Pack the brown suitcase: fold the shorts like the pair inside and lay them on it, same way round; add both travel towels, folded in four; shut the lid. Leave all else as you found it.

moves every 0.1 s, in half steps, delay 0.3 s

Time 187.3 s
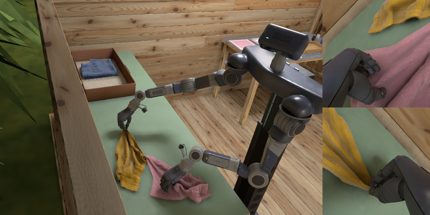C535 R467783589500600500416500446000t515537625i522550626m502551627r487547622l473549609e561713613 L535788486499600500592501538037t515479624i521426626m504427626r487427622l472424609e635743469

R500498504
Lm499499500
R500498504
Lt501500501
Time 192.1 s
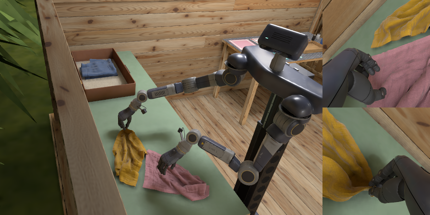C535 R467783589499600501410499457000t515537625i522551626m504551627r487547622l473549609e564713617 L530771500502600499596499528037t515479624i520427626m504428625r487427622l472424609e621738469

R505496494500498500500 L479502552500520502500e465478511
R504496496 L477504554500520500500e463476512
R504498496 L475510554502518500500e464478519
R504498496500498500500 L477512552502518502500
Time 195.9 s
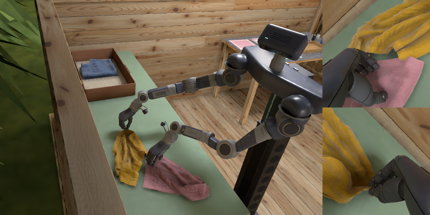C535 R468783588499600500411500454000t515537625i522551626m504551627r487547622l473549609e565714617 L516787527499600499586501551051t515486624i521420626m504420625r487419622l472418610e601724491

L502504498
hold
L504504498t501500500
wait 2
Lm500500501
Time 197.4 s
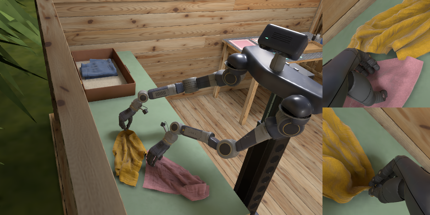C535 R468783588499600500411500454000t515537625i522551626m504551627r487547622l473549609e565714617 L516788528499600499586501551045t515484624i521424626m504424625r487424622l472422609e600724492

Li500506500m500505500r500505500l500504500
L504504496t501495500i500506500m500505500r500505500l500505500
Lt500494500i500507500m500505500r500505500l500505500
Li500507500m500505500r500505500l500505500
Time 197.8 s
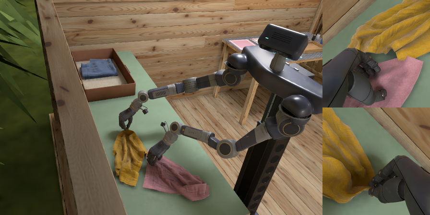C535 R468783588499600500411500454000t515537625i522551626m504551627r487547622l473549609e565714617 L516788528499600500586501551035t515481624i521431626m504431625r487431622l472427610e600724492

L504506496t500494500i500507500m500505500r500505500l500506500
Lt500494500i500507499m500505500r500506500l501506500
Lt500493500i500508499m500505500r500506500l501506500
Lt500493500i500507500m500505500r500506500l500506500
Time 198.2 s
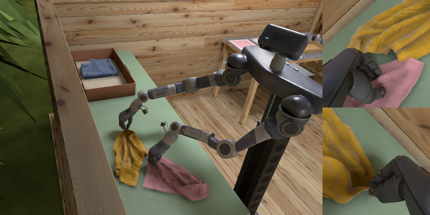C535 R468783588499600500411500454000t515537625i522551626m504551627r487547622l473549609e565714617 L515788528499600500586501551025t515477625i521437626m504437625r487437622l472433610e600724492

Lt501493500i500506500m500505500r500506500l500506500
Lt501492499i500507499m500505500r500506500l500506500
Lt501491499i500507498m500505500r500506500l500506500
L504504498t500496499m500505500r500506499l500506500
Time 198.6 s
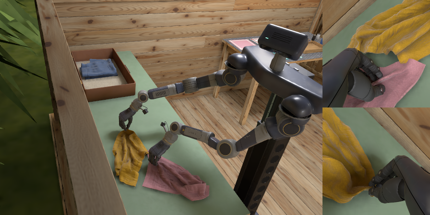C535 R468783588499600500411499454000t515537625i522551626m504551627r487547622l473549609e565714617 L516788528499600500586501551013t514472625i521445626m504443625r487444622l473440610e600724492

Lm500506499l500505499
Lt500494499i499502499m500502499
L504506498t502477493i498511496m501505497
Lt505461483i497520491m501509495
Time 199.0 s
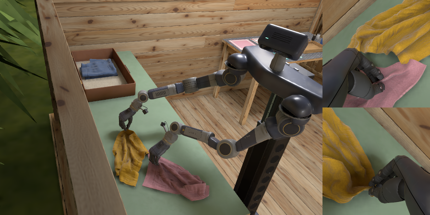C535 R468783588499600500411500454000t515537625i522551626m504551627r487547622l473549609e565714617 L516788528499600500586501551006t515469625i522449626m504448626r487451622l472448610e600724492

Lt507451472i497527486m501513493
L504504496t507451472i497527486
Lm501514492
L504506496i496527485
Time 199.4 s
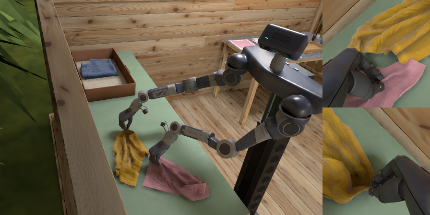C535 R468783588499600500411499454000t515537625i522551626m504551627r487547622l473549609e565714617 L516788528499600500586501551003t515468625i521450625m504449625r487452622l472451609e600724492

Lt507451471
hold
hold
hold
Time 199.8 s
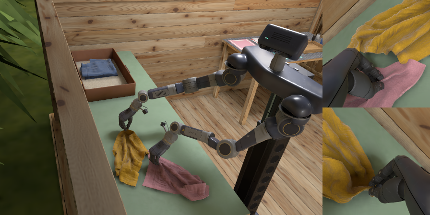C535 R468783588499600500411500454000t515537625i522551626m504551627r487547622l473549609e565714617 L516788528499600500586501551002t515467625i521450626m503449625r487452622l472451609e600724492

hold
hold
hold
hold
L502506496
hold
L504506496
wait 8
L502500498
L505500494
L507500493
L507496493500500498500
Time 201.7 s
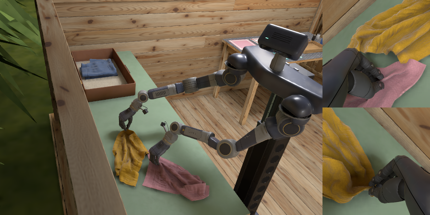C535 R468783588499600500411500454000t515537625i522551626m504551627r487547622l473549609e565714617 L516788528499600500586501551002t515466625i522449626m503450625r487452622l472451609e600724492

L507492493
L507490493
L507488493
L505488492
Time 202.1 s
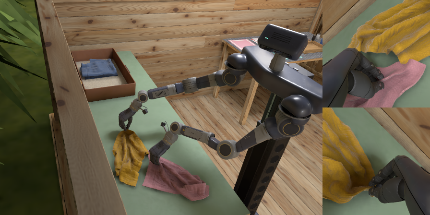C535 R468783588499600500411500454000t515537625i522551626m504551627r487547622l473549609e565714617 L516788527500600500586500551002t515466625i522449626m502450625r487452622l472451609e601725491

L505490492502498500500
L507492491
L507492491
L507494491
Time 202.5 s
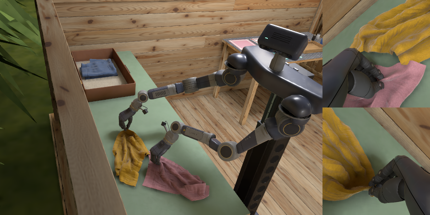C535 R468783588499600500411500454000t515537625i522551626m504551627r487547622l473549609e565714617 L517785526500600500586500551001t515466625i522449626m502450625r487452622l472451609e602726489

L507496491
L509498491
L509498491
L507498489
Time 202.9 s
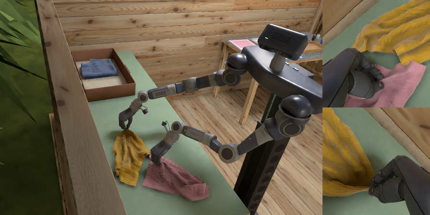C535 R468783588499600500411500454000t515537625i522551626m504551627r487547622l473549609e565714617 L518784524500600501586500551001t515466625i522449626m502450625r487452622l472451609e603727487

L507498489
L509498489
L507498489
L507496489
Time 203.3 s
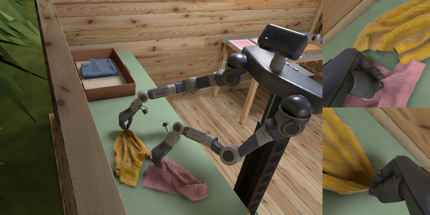C535 R468783588499600500411500454000t515537625i522551626m504551627r487547622l473549609e565714617 L519784522500600501586500552001t515466625i522449626m502450625r487452622l472451609e604728486

L509498489
L509498489
L509498489
L507498489
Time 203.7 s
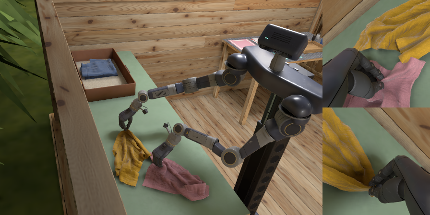C535 R468783587499600500411500454000t515537625i522551626m504551627r487547622l473549609e565714617 L520784520500600501586500551001t515466625i522449626m502450625r487452622l472451609e606730484

L509498489
L509498489
L509498489
L509498487
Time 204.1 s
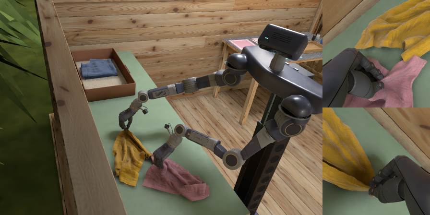C535 R468783587499600500411500454000t515537625i522551626m504551627r487547622l473549609e565714617 L521783518500600501586500551001t515466625i522449626m502450625r487452622l472451609e608731482

L509500487
L509500487
L509500487498500498500
L510500485
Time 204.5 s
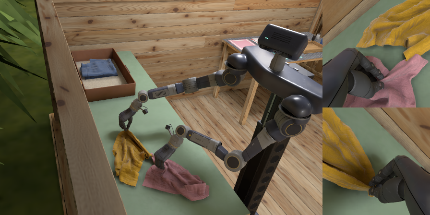C535 R468783587499600500411500454000t515537625i522551626m504551627r487547622l473549609e565714617 L523783516500600501586500551001t515466625i522449626m502450625r487452622l472451609e609732481

L510500485
L510500485
L512500483t507452472
L512500481
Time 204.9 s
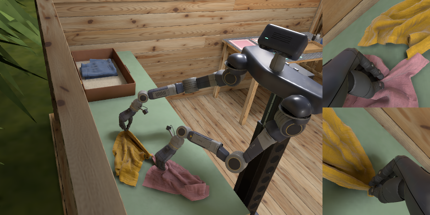C535 R469783587500600500411500454000t515537625i522551626m504551627r487547622l473549609e565714617 L524783514500600500586499551001t515466625i522449626m503450625r487452622l472451609e610733480

L512502481
L512502481
L512502481
L512502479i495530484
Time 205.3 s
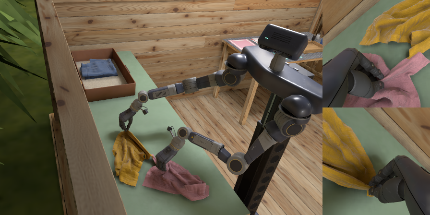C535 R469783586500600500411500454000t515537625i522551626m504551627r487547622l473549609e565714617 L525783512500600501586500551001t515465625i522448626m503450625r487452622l472451609e612734478

L514504479
L514504479
L514504477
L514504477
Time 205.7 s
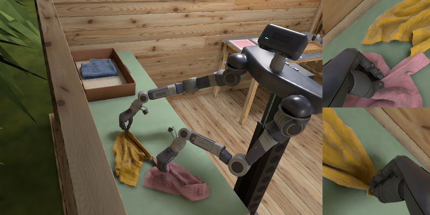C535 R469783586500600499411500454000t515537625i522551626m504551627r487547622l473549609e565714617 L526783510500600501586500551001t515465625i522448626m503450625r487452622l472451609e614735477

R502498498500500500500 L502498498500500500500
hold
R499496508
hold
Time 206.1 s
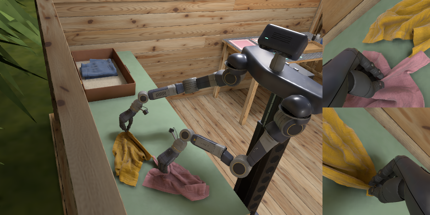C535 R470783585501600499411500454000t516537625i522551626m504551627r487547622l473549609e565714617 L526782509499600502586500551001t516465625i522448626m503450625r487452622l472451609e615736477

hold
hold
hold
hold
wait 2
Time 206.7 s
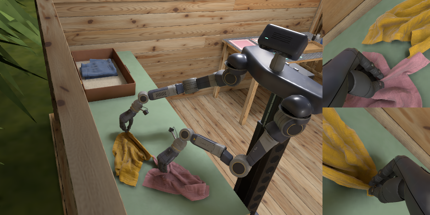C535 R470783584501600498411500454000t516537625i522551626m504551627r487547622l473549609e565714617 L526782510499600502586500550001t515465625i522448626m503450625r487452622l472451609e615736477

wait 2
L507502491
L509502489
L512502485
L512500483
L514502481
L514502479
L514502479496498498500
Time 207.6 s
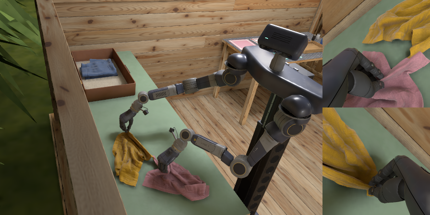C535 R470783584501600498411500454000t516537625i522551626m504551627r487547622l473549609e565714617 L527782509499600502586500550001t516465625i522448626m503450625r487452622l472451609e616736476

L514502479
L514504479
L514504477
L516504475
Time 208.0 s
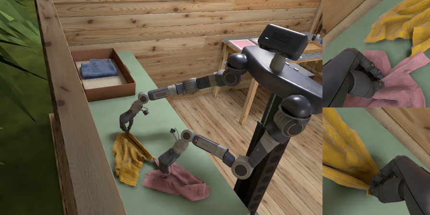C535 R470783583502600498411500453000t516537625i522551626m504551627r487547622l473549609e565714617 L528782508498600502586501550001t516465625i522448626m503450625r487452622l472451609e617737476

L516504475496498496500
L516504475
L517506473
L519506472
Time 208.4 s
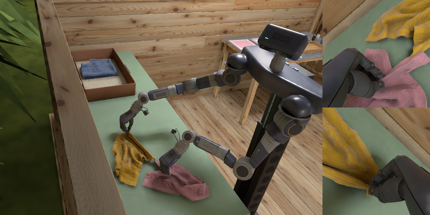C535 R471783583502600497412501453000t516537625i522551626m504551627r487547622l473549609e565715617 L529782506498600502586501550001t516465625i522447626m503450625r487452622l472451609e619738475

L516504475
L516504475
L517504473
L519504472494496495500
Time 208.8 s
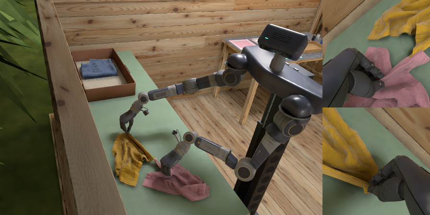C535 R471783583502600498412501453000t520540625i523553627m504545625r487547622l473549609e565715617 L530782504499600502586500550001t516465625i523447626m503450625r487452622l472451609e621739474

Rm501490493 L519506472
R502498498500500500500 L502498500500500500500
Lt498456473
R499496506 L502500496500500500500t498457473m502511494
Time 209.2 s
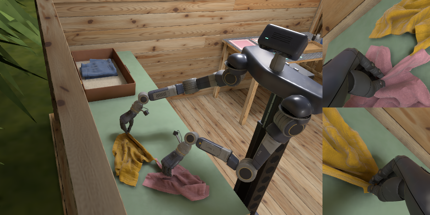C535 R471784582502600497412501453000t520541625i523554627m504544624r487547622l473549609e565715617 L532782503499600501586501551000t522463624i523446627m503450625r487453621l472451609e623739474

Ri495469484
hold
hold
hold
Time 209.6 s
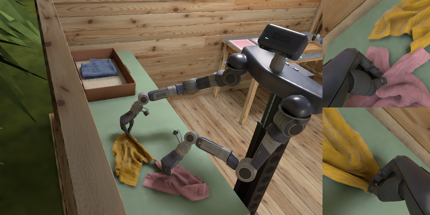C535 R471784581503600497412501453000t520541625i523554627m504544624r487547622l473549609e565715616 L531781504498600502587501550000t525461624i522446627m504453624r487453621l472451609e622739474

L507500489
L509500487
L512500485
L512502483
L512502483
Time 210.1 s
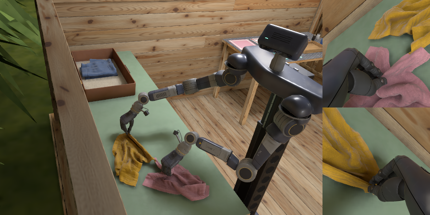C535 R471784581503600497412501453000t519541625i522554627m504544624r487547622l473549609e565715616 L531781503498600502587501550000t525461624i522446627m505453624r487453621l472451609e623740474

R497496510 L512500483
hold
hold
hold
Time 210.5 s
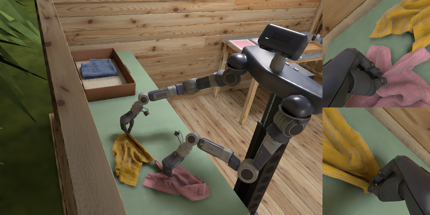C535 R472784581503600496412501452000t520541625i522554627m504544624r487547622l473549609e565715616 L532781502498600502587501550000t525461624i522446627m505452625r487453621l472451609e624740474

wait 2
L510502485
L512502483
L514502481
L514502479
L512502479
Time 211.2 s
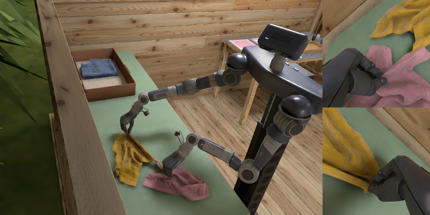C535 R472784580503600496412501452000t520541625i523554627m504544624r487547622l473549609e565715616 L533781502497600502587501549000t525461624i522446627m505452625r487453621l472451609e625741473

L512502479
L512504481
hold
hold
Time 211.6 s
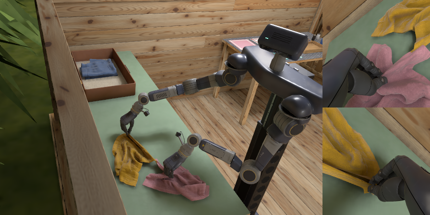C535 R472784580504600496412501452000t520541625i523554627m504544624r487547622l473549609e565715616 L534781500497600503587501549000t527460624i522446627m505453624r487453621l472451609e627741473

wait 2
L512502481
L514502477
L514502477
L514502477
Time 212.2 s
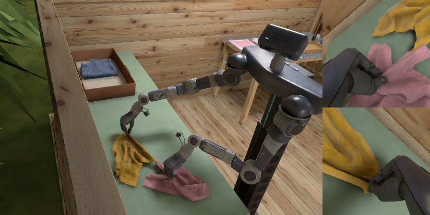C535 R472784580504600496412501452000t520541625i523554627m504544624r487547622l473549609e565715616 L534781500497600503587501549000t528460624i522446627m505453624r487453621l472451609e628741473

L514502475
L514502475
hold
Lt489463476m500503498
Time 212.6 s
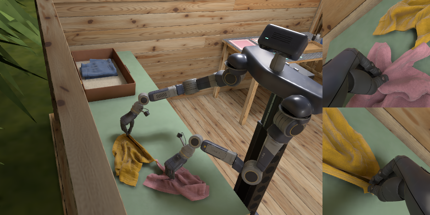C535 R472784580504600496412501452000t520541625i523554627m504544624r487547622l473549609e565715616 L536781498497600503587501549000t532457622i522446627m505457622r487453621l472451609e630742473

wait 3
L512502477
L514502475
L515504473
L515504473t488465477
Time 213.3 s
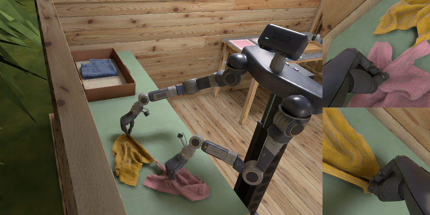C535 R472784579504600496412501452000t520541625i523554627m504544624r487547622l473549609e565715616 L536781498497600502587501549000t534455621i522446627m505463618r487453621l472451609e630742473

L515502471t487466478
L515502471
Lt485469480
hold
